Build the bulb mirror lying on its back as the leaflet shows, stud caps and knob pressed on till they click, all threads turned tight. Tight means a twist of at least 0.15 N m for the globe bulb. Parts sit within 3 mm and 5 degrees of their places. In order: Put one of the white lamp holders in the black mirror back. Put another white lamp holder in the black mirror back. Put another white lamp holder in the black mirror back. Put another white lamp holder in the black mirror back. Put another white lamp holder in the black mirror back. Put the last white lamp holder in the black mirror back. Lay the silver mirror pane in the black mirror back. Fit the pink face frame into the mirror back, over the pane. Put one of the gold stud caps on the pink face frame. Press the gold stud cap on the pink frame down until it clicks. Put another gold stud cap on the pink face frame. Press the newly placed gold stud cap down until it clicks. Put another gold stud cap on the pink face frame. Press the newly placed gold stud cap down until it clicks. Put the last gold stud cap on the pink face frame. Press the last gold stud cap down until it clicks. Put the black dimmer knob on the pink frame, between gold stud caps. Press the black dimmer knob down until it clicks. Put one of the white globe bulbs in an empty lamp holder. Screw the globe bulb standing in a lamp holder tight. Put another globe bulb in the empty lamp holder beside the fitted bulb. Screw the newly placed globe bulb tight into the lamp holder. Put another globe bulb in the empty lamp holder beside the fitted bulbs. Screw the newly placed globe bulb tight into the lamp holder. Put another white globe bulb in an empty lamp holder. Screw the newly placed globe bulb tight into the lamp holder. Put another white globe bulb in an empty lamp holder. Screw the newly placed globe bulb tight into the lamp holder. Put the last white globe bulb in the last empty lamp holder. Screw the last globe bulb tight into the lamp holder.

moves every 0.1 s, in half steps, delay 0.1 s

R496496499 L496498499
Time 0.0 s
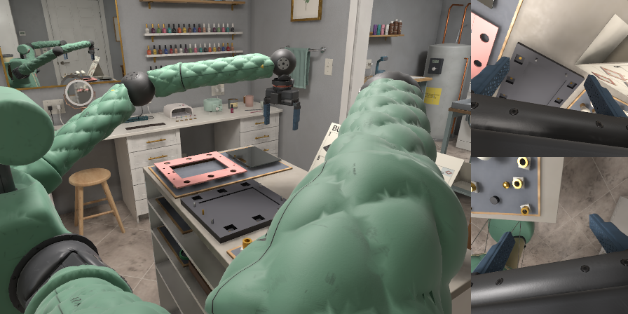C520 R555582369500600500574500433110e494537258 L538582535500600500574500433110e412546537

B501502501
B503509505
L495496503 B506518509
B508526514
B511535518
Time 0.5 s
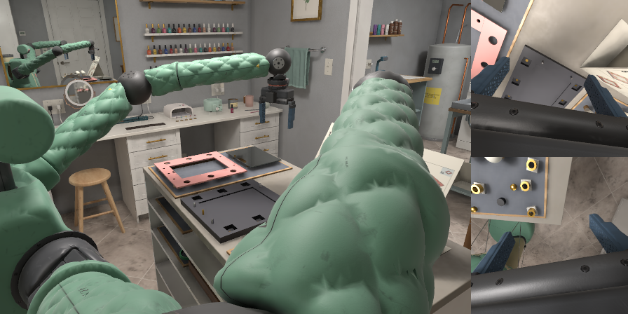C520 R552582380500600500576500435110e494536268 L531582545500600500576501435110e404546544

R495496503 B513543523
B516551527
B517556530
B518561532
B519564534
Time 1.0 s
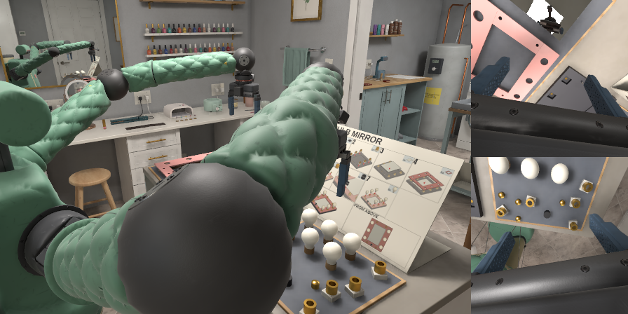C520 R536582422500600500582500443110e489537304 L499582585500600500582500443110e373546570

B520566535
B520568537
B520569537
B520567535
B519564534
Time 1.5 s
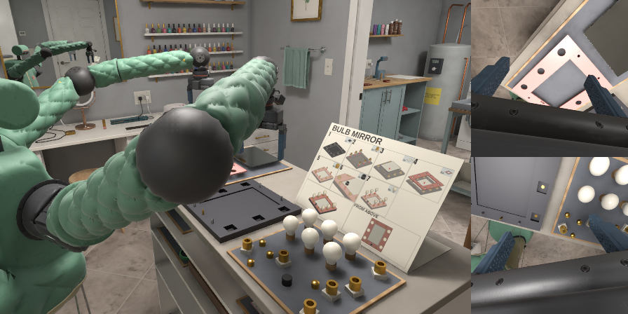C520 R509582474500600500589500454110e478537351 L451582630500600500589500454110e328546599

B518559532
B517556530
B514549526
B512542523
B511534518
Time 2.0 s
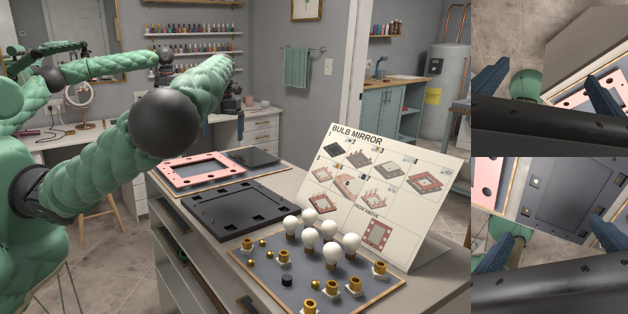C520 R484582511500600500593500464110e466537385 L410582660500600500593500464110e292546617

B509526513
B505517509
hold
hold
hold
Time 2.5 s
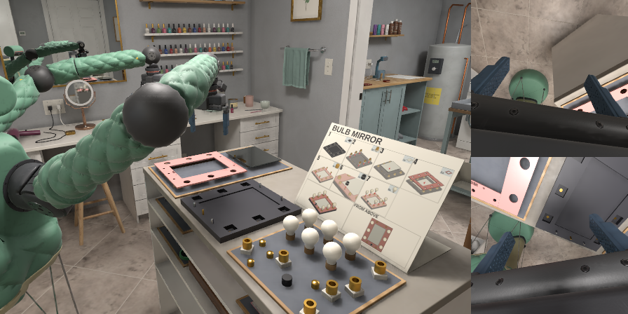C520 R476582521500600500594500466110e462538395 L398582668500600500594500466110e281546622

hold
hold
hold
hold
hold
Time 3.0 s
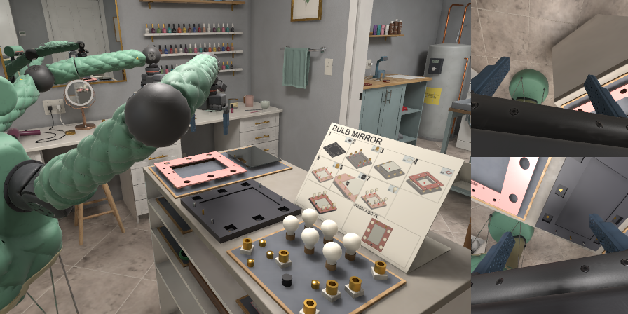C520 R476582521500600500594500466110e462537395 L397582668500600500594500466110e281546622

hold
hold
hold
R504508476500500500495
R514520450500500500487
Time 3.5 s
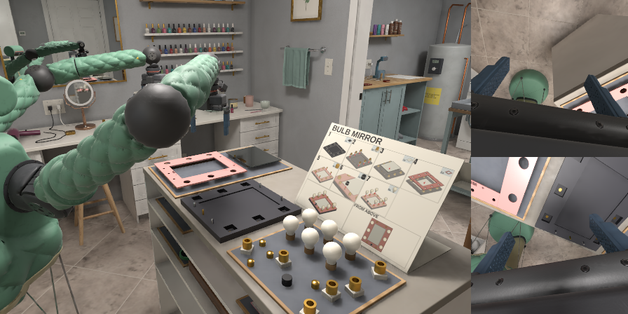C520 R477583519500600500594500466110e461538393 L398582668500600500594500466110e281546622

R523528423
R527534410500500500491e470528438
R528536406e462522437
R528538408499500497493e458520440
R529538411e457520444
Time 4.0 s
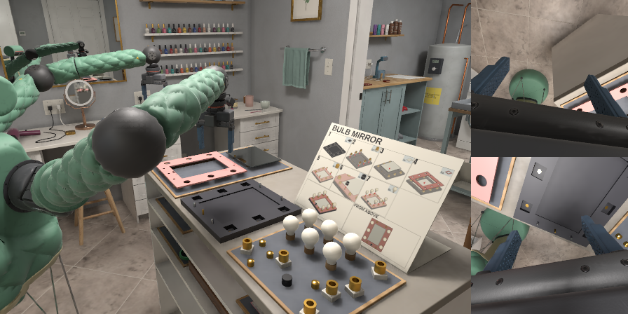C520 R484593497500600500594500466082e450545375 L398582668500600500594500466110e281546622

R530538409498500499492e456520448
R530538407e453518449
R530538407500498500492
R531538405
R530536409498500499492
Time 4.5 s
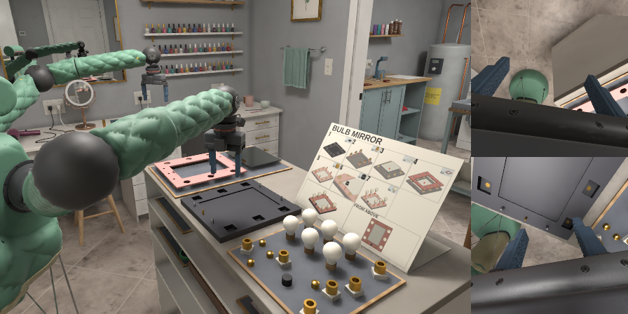C520 R492604472499600500594501467066e435551359 L398582668500600500594500466110e281546622

R529536411
R529538411501500498492
R530538409501500498500
R528536408498500499493
R529538411498500499500
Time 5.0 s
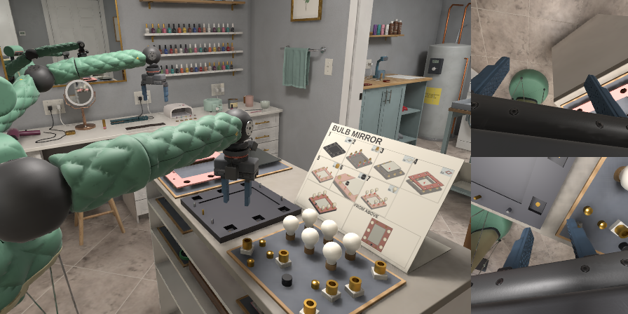C520 R500615448500600500594500467043e421556349 L398582668500600500594500466110e281546622

R526538418500500500497
R519536435e492546479
R512530456e509566480
R504516480e516548490
hold
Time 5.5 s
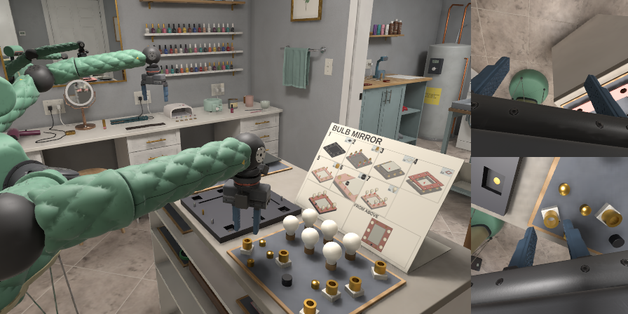C520 R505625434499600500594501467040e417568343 L398582668500600500594500466110e281546622

hold
hold
hold
hold
R499496497
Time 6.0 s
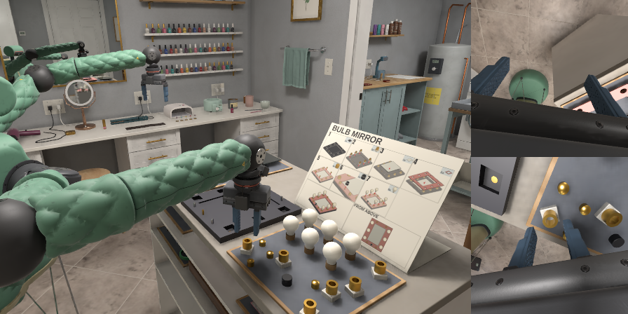C520 R505624434499600500594501467040e417568343 L398582668500600500594500466110e281546622

R497494497
hold
hold
hold
hold
R497522501
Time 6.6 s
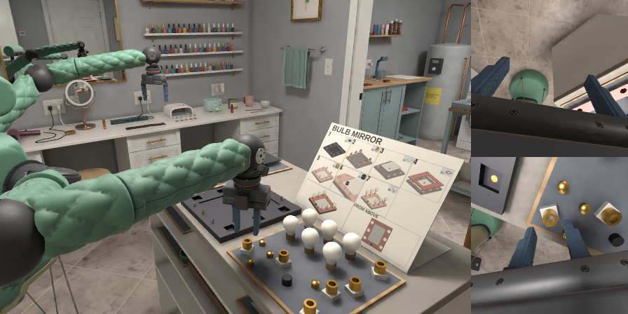C520 R505624434499600500594501467040e417568343 L398582668500600500594500466110e281546622

R499544502
R500550500
R500540500
R496522499
hold
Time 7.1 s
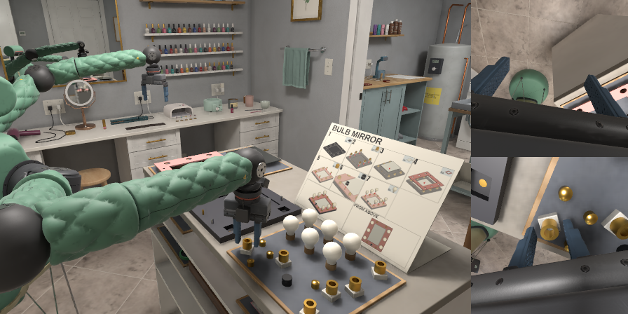C520 R505635434499600500594501467040e418570343 L398582668500600500594500466110e281546622

hold
R498496499501500498475
hold
hold
hold
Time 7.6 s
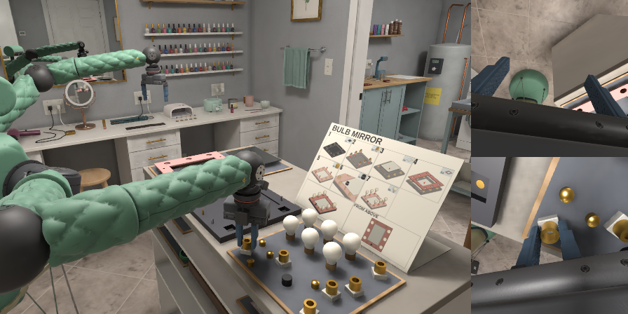C520 R505635434500600500594500467024e418570342 L398582668500600500594500466110e281546622

R496494499
R493478508500508500500
R488460519500518500500
R481460532500528500500e520482515
R476470543500534500500
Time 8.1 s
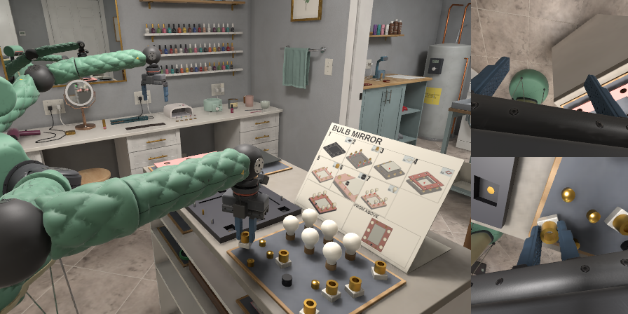C520 R503629438500600500590500456024e419567344 L398582668500600500594500466110e281546622

R474478548500538500500
R474482546500540500500
R474484546502540501500
R474484546502538501500
R473486546500540500500
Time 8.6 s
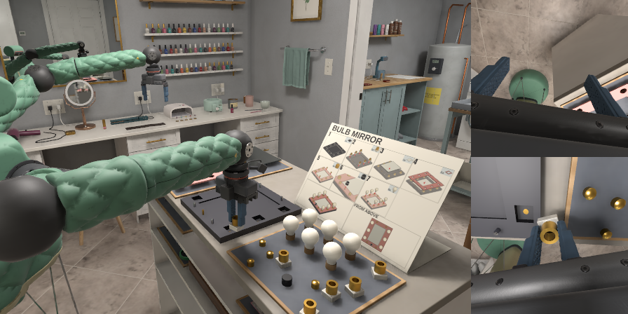C520 R497625451500600500569500427024e423559349 L398582668500600500594500466110e281546622

R473494544500536500500e532482525
R481512532500526500500
R490526518502516501500
R494520504
R496506501
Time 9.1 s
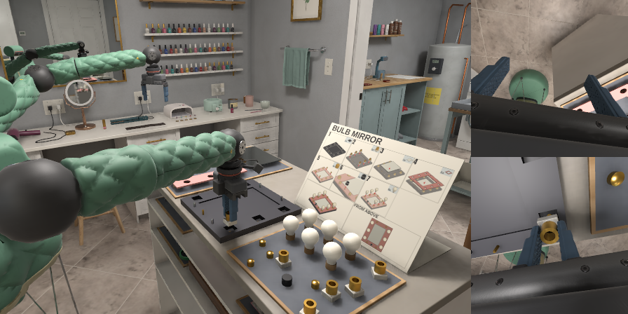C520 R494629458499600500552500414024e427557352 L398582668500600500594500466110e281546622

hold
hold
R499506497
R501516498
R501516498
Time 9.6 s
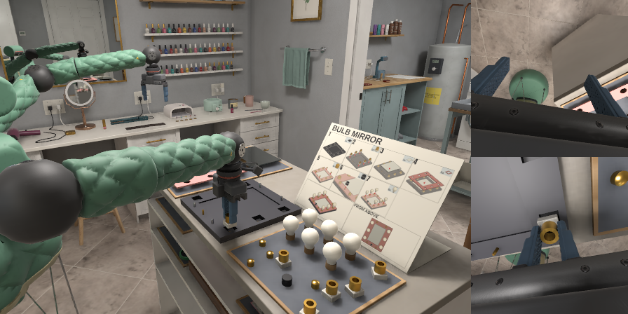C520 R494631459499600500552500415024e427557352 L398582668500600500594500466110e281546622

R499512497
R496514499
R496518499
R498510499
hold
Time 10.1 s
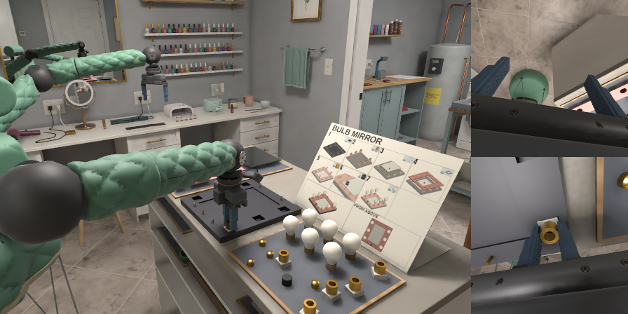C520 R494635458500600500552500415024e428557352 L398582668500600500594500466110e281546622

hold
R496498499500500500514
hold
hold
R498496499
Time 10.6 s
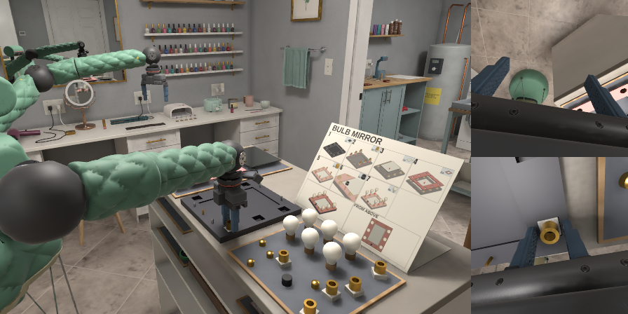C520 R494635458499600500552500415038e428557352 L398582668500600500594500466110e281546622

R499492497
R502472494501502498500
R509454486501504498500
R531452464500512500500e494496498
R554462438500522500500e490496497
R567474423500526500500e490494497
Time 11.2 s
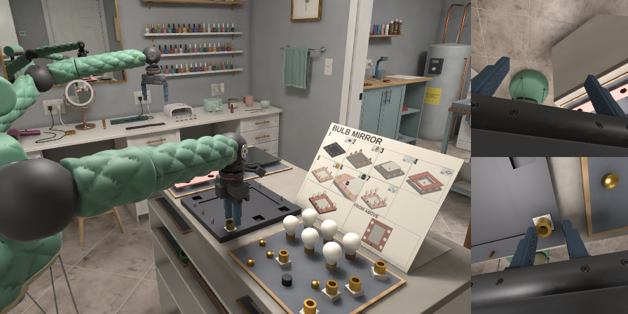C520 R499628453500600500546500411038e424556351 L398582668500600500594500466110e281546622

R570482420500528500500e496494501
R570484420500528500500e499494502
R568484421499528497500e504496506
R568486421499528497500
R564492426498528499503
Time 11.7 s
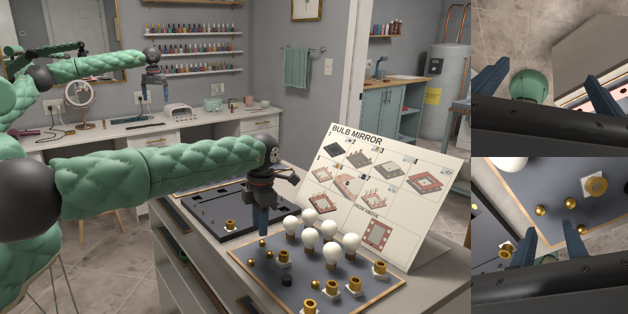C520 R517624432500600500523500403038e421555350 L398582668500600500594500466110e281546622

R551498441500522500500
R534506460500514500500
R516504478
R502500492499502497500
hold
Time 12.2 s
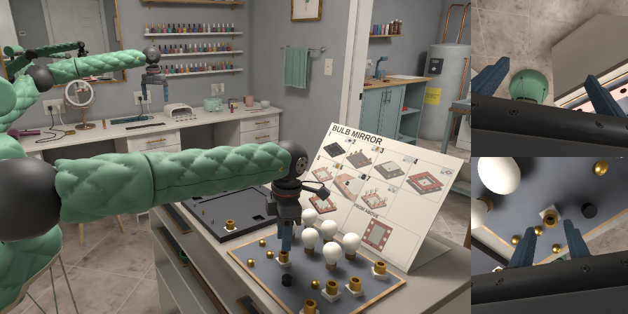C520 R527624421499600500509500400041e422555350 L398582668500600500594500466110e281546622

hold
hold
hold
R498520499
R498542499
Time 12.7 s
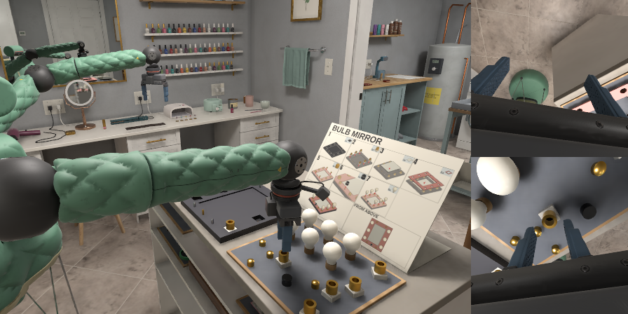C520 R527626421500600500508500400041e422555350 L398582668500600500594500466110e281546622

R498550499
R498540499
R496520499500500500500
R497502497
R497496497
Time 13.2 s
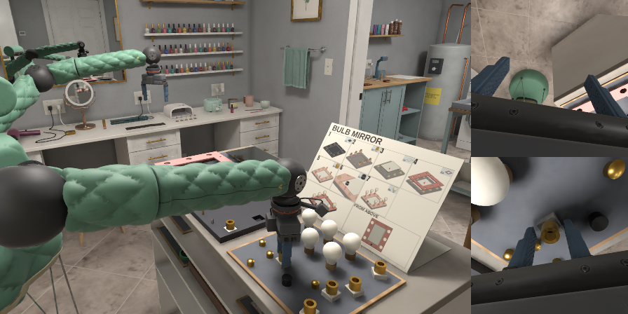C520 R527635421500600500508500400041e424557350 L398582668500600500594500466110e281546622

R498496499500500500474
hold
hold
hold
hold
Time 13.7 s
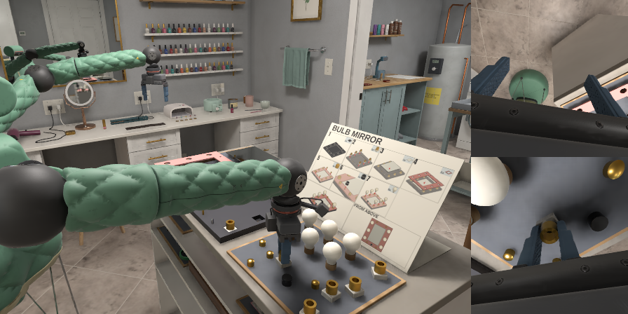C520 R527635421500600500508500400024e424557350 L398582668500600500594500466110e281546622

hold
R495482503
R494458513
R487450540500496500500
R478462575500492500500
R472480598500492500500e548500526
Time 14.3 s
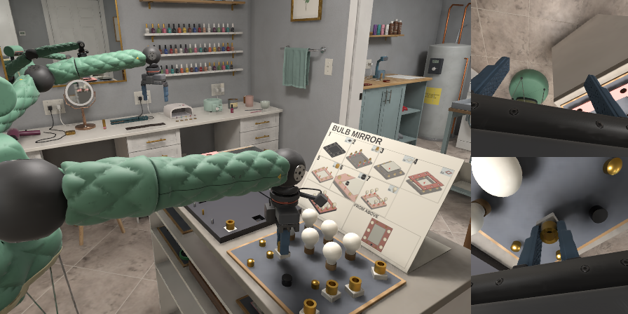C520 R526628427500600500510500401024e426554352 L398582668500600500594500466110e281546622

R470490606502492501500
R470494606502490501500
R469494608500490500500
R467492607500492500500
R469492603502492501500
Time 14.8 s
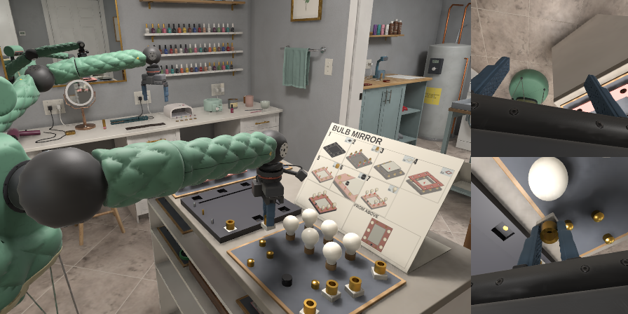C520 R519626455500600499518499402024e439554360 L398582668500600500594500466110e281546622

R474500586503492499500
R483514558
R489516526502498501500
R494508506
hold
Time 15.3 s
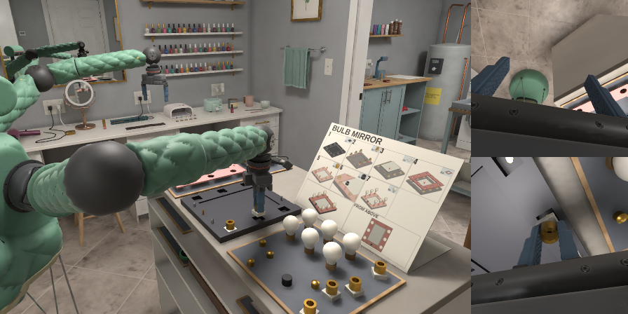C520 R515629472500600500523500403024e446555366 L398582668500600500594500466110e281546622

hold
R498496499
hold
hold
R501506498500498500500
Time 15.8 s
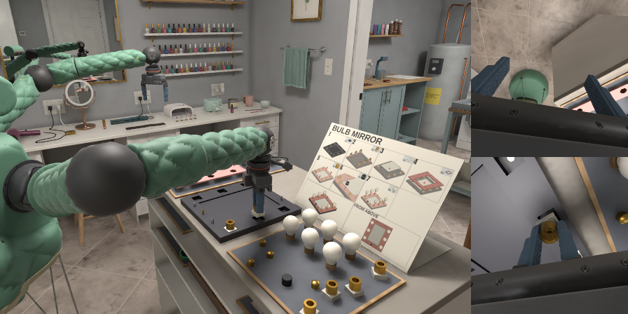C520 R515629472500600500523500403024e447555366 L398582668500600500594500466110e281546622

R501514498500496500500 L497496497
R501516498
R499512497
R496514499e517514507
R498520499
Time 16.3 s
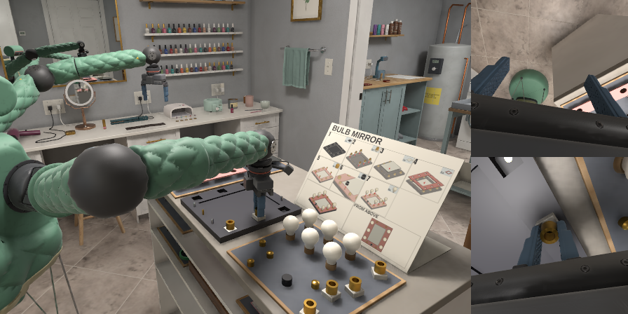C520 R515633471499600500524500403024e448556366 L398582668500600500594500466110e281546622

R498512499
R499502497
hold
hold
R498498499501500498515
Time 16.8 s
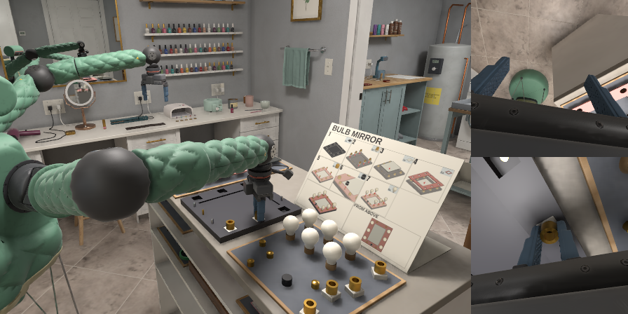C520 R515635471499600500524500403024e448557366 L398582668500600500594500466110e281546622

hold
hold
hold
R496490499
R496470499
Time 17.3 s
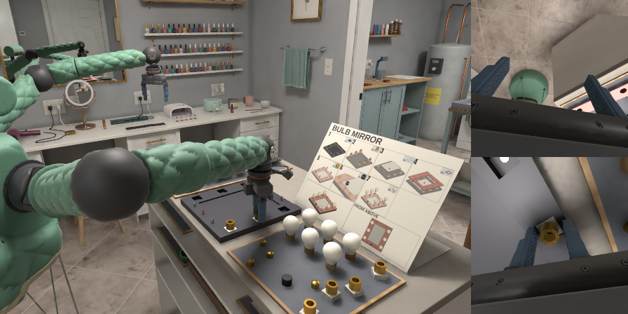C520 R515636471500600500524500403039e448557366 L398582668500600500594500466110e281546622

R500446494
R507428477500502500500
R516420457500504500500
R528436433500506500500
R536458415500508500500
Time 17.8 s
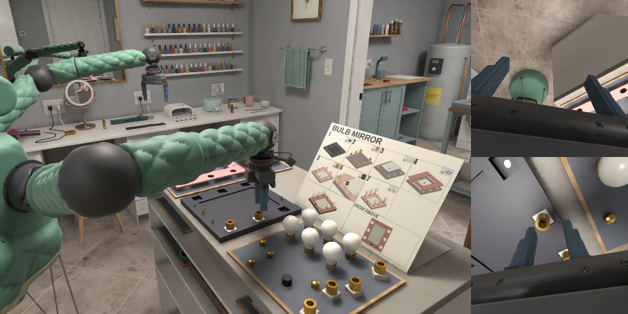C520 R518621465500600500523500403039e441554362 L398582668500600500594500466110e281546622

R542480404500510500500
R542492402498510499500e480506483
R543496400498510499500
R543496400498510499500
R542496402500510500500
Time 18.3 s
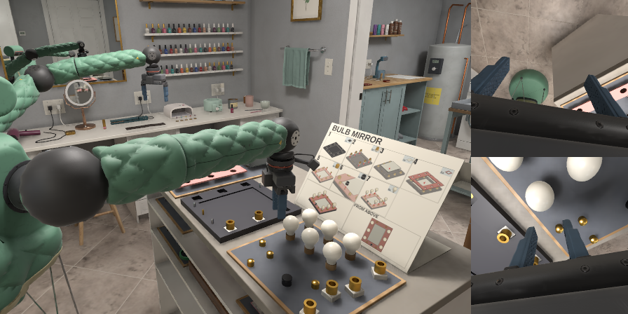C520 R529617440500600500514500401039e433554356 L398582668500600500594500466110e281546622

R542496402500510500500
R542496402498510499500
R542496404499510497500
R542496402499510497500
R542498404500508500500
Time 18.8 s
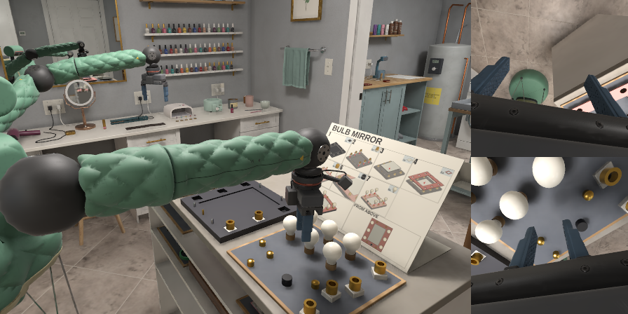C520 R541617415500600500505500400039e429556353 L398582668500600500594500466110e281546622

R539508405500508500500
R536518415500508500500
R525530441498506499500
R513534466498504499500
R502522486
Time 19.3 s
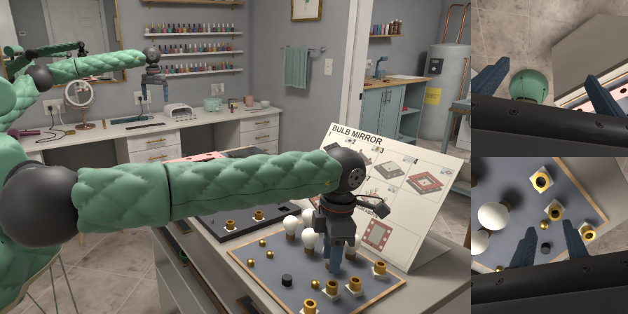C520 R550623394499600500498500400039e430560352 L398582668500600500594500466110e281546622

hold
hold
hold
R498520499
R498542499
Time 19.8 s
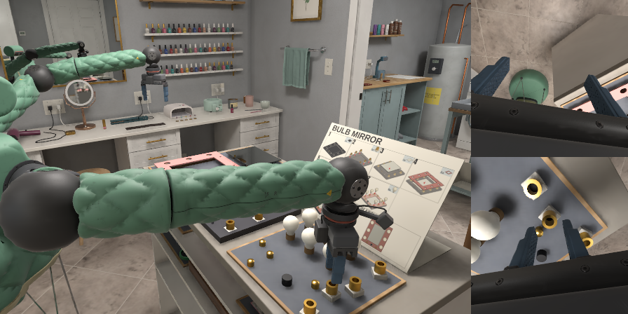C520 R550625393500600500498500400039e430561352 L398582668500600500594500466110e281546622

R498548499
R497538497
R496520499501500498500
hold
R496496499
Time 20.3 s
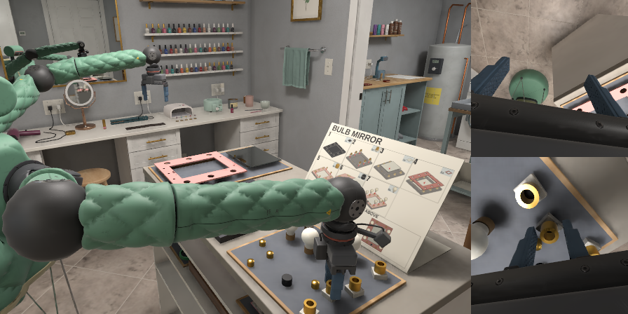C520 R550635393500600500498500400039e431563351 L398582668500600500594500466110e281546622

R498496499500500500477
hold
hold
hold
R496492499
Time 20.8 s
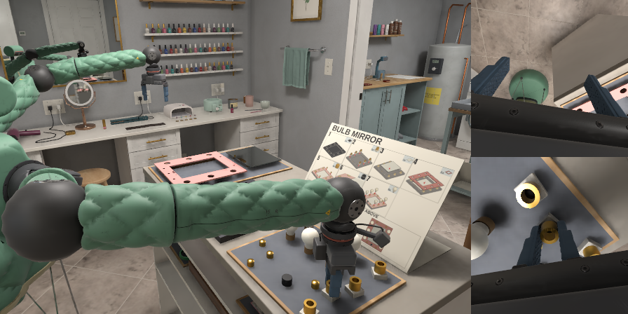C520 R550635393500600500498500400024e431563351 L398582668500600500594500466110e281546622

R496468499
R496438505
R493416523
R490412545
R485428573
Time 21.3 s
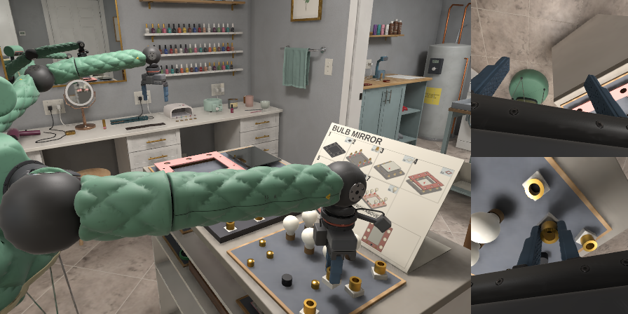C520 R549622396500600500498500400024e430558353 L398582668500600500594500466110e281546622

R482452593
R481474605500502500500
R480486607
R480492607
R480492607
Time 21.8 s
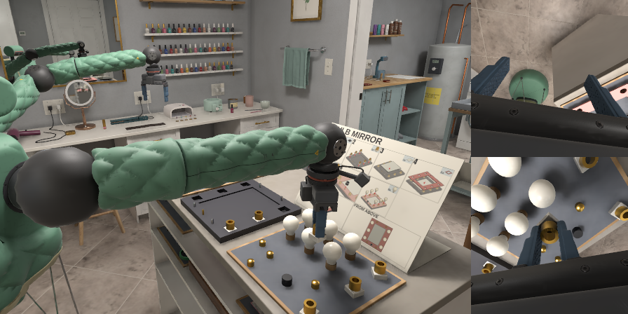C520 R546613422500600499497499400024e436553359 L398582668500600500594500466110e281546622

R481490605
R480490607
R480492607
R478492608502502501500
R479490605
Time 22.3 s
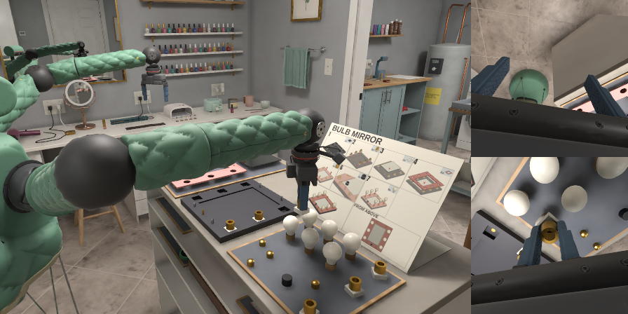C520 R541612451500600499497499400024e447551368 L398582668500600500594500466110e281546622

R480492607
R480502607
R480518601
R485548579
R487570559
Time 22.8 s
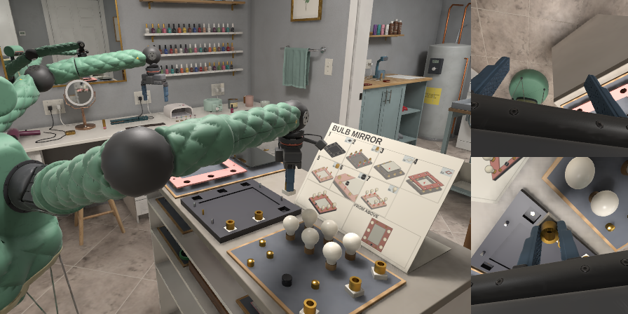C520 R537614479500600500496500400024e460553379 L398582668500600500594500466110e281546622

R493570529
R494554511
R496528499
hold
hold
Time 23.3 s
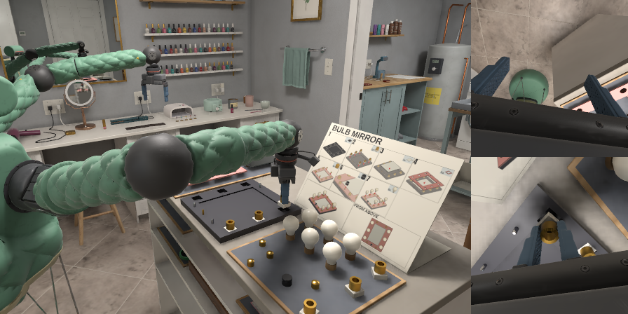C520 R536629485500600500496500400024e463556381 L398582668500600500594500466110e281546622

hold
R501506498
R501516498500502500500
R499518497
R499512497
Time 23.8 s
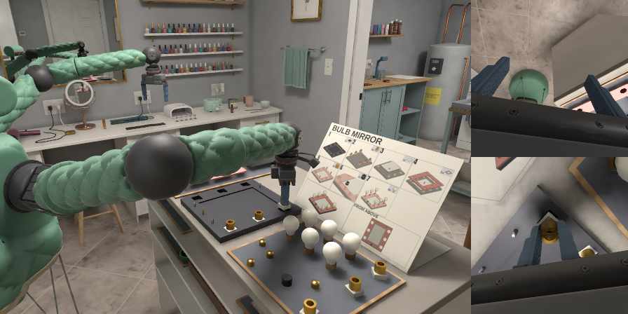C520 R537631485500600500495500400024e464557382 L398582668500600500594500466110e281546622

R498512499
R498516499
R498512499
hold
hold
